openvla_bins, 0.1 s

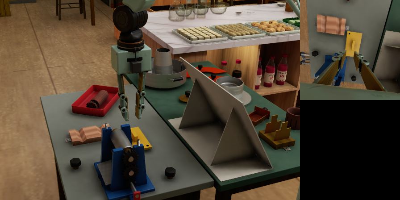R -64 44 1328, 0 91 41, 94 -14 32, 34. Base. Camera 756, 1 -90 -43

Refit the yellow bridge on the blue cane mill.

129 135 138 128 128 128 50 128 128 128
